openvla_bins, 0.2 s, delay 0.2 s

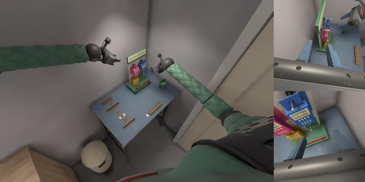R 134 -182 1059, -38 2 92, 84 -41 35, 69. L -133 -215 817, 43 -11 90, 69 68 -25, 36. Base. Head -23 49. Camera 1693, 0 -65 -76

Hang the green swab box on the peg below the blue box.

154 150 140 128 141 143 160 128 128 128 128 128 128 84 128 128 128 128 128
